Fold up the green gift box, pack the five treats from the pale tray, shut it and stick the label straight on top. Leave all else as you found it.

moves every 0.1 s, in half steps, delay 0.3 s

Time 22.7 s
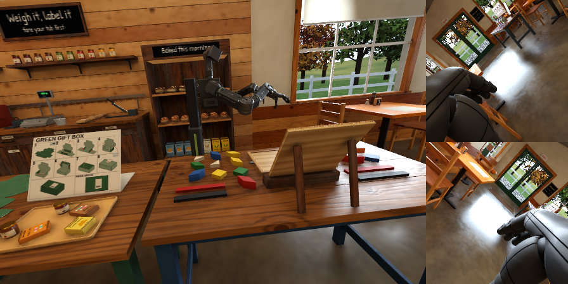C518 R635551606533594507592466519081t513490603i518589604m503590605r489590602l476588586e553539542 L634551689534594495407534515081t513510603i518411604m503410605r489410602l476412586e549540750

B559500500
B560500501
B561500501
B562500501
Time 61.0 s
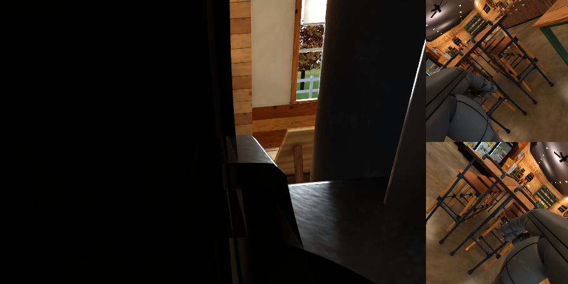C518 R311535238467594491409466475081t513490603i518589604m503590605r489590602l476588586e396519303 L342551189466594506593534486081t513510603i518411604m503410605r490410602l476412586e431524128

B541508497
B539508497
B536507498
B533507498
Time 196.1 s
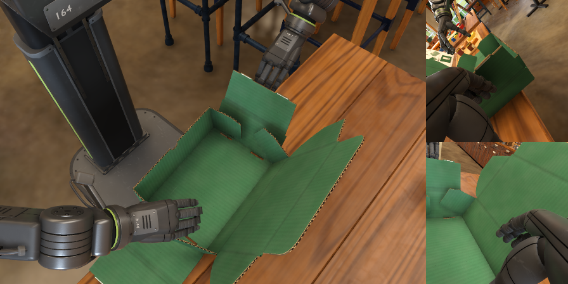C559 R476651308512591540598483510078t512494604i517583605m504585605r490584602l476584588e376607299 L526657388491599489563514576081t513511603i518411604m503411605r489410602l476413586e530602479

R512502471467438490500t500505500i500495500m500495500r500495500l501493503
R512500471467438490500t500504500i500495500m500495500r500495500l500492502
R512500471468438488500t500504500i500496500m500495500l500497501e562490495
R508500478475454492500t500504500m500495500l500497500e546486495
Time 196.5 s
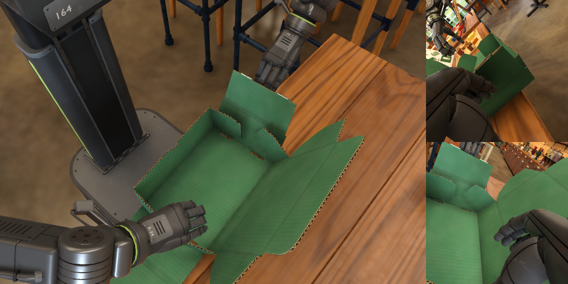C559 R478652303506596526586482547065t512500605i517576605m504578605r490576602l476580589e385608298 L526657388491599489563514576081t513511603i518411604m503410606r489410602l476413586e530602479

R505500488485474495500t500504500l500499500
Rt501511500i500494500m500497500
Rt500501500i501500500m500499500 Lm500500499
Rt500499500
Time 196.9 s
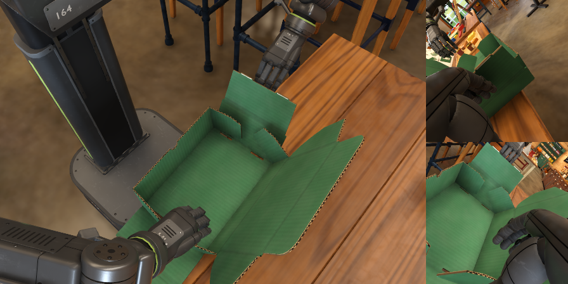C559 R480652297506599511564488576054t512505605i517571605m504572605r490571602l477574592e395607297 L526657388491599489563514576081t513511603i518411604m503410606r489410602l476413586e530602479

hold
Ri500501500
Lm500499500
hold
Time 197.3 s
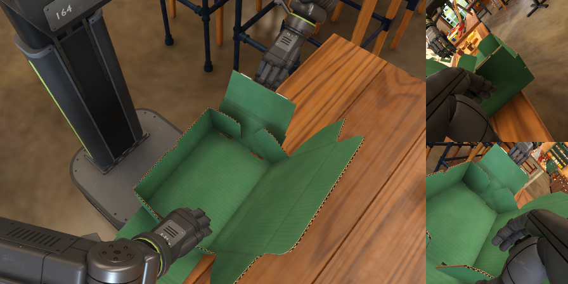C559 R481652297507599508561490579048t512509605i518569605m504570605r490571602l477573592e396607297 L526657388491599489563514576081t513511603i518411604m503411605r489410602l476413586e530602479

Lm500500501
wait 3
R497502503
R495520506497498495500
R494538510494498492500t500501500i500499500r500499500l500499500
R496552510 Lm500500499
R499558507495500496500t501500500r500498500l500499500
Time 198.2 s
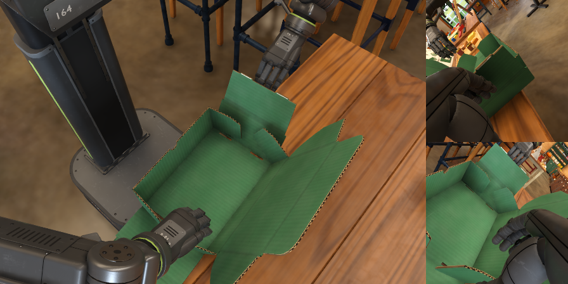C559 R481653297507599508561490579049t512508605i518570605m504570605r490571602l477573592e396607297 L526657388491599489563514576081t513511603i518411604m503411606r489410602l476413586e530602479

R503558505t500505500i500497500m500498500 Lm500499499
R503556505t500502500i500498500r500498500l500498500 Lm500499500
R505538507t500502500r500496500l500496500
R502520507t500509499i500495500m500497500r500493500l500493500
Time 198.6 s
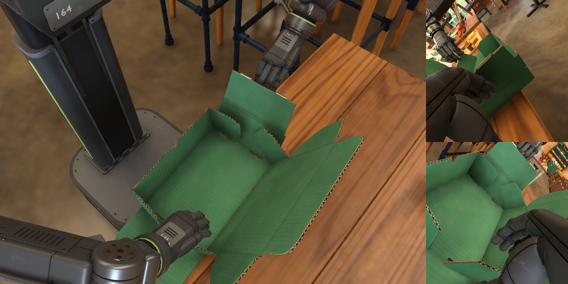C559 R481661298510599505560490580048t513509605i518570605m504570605r490570602l477571592e395610298 L526657388491599489563514576081t513511603i518411604m503411605r489410602l476413586e530602479

R502504507t500504500m500495500r500496500l500496500
R502500507t500504500i500495500m500495500r500495500l500495500
R502498507t500503500i500495500m499495500r500495500l500495500
R502498507t500504500i500495500m499495500l500495500
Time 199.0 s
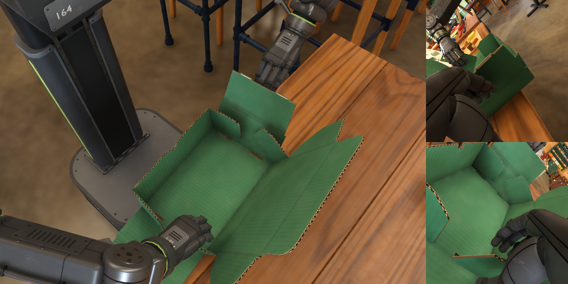C559 R482667299510599505560490580038t513516604i518565605m504567605r490564602l477566592e396613299 L526657388491599489563514576081t513511603i518411604m503410605r489410602l476413586e530602479

R501498508t500504500i500495500m500495500r500495500l500495500
R501498508t500504500i500495500m500495500r500496500
Rt500504500m500496500
R500498503t500506499i500497499m500498499
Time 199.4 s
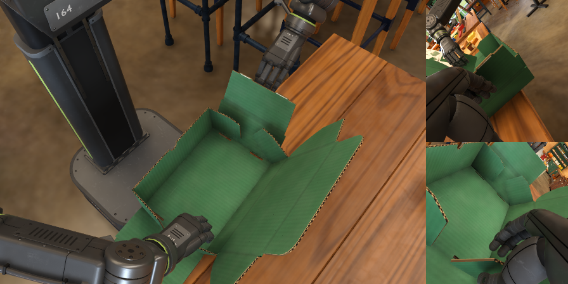C559 R482667300510599505560490580028t513519604i518559605m503560605r490559602l477560592e397613299 L526657388491599489563514576081t513511603i518411604m503410605r489410602l476413586e530602479

Rt500501500i500499500m500498500
Rt500504500i500496500m500495500r500495500l500495500
R499498502
Rt500504500i500495500m500495500r500495500l500495500
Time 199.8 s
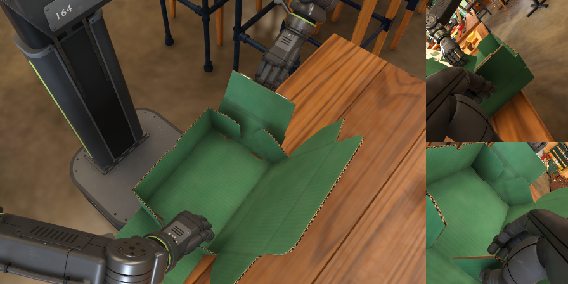C559 R482667301510599505560490580018t513524604i518554605m503555605r490556602l477557592e397614299 L526657388491599489563514576081t513511603i518411604m503410605r489410602l476413586e530602479

Rt500504500i500495500m500495500r500495500l500495500
Rt500504500i500495500m500495500r500495500l500495500
Rt499505500i500495500m500495500r500495500l500494500
Rt499505500i500495500m500495500r500495500l501495500
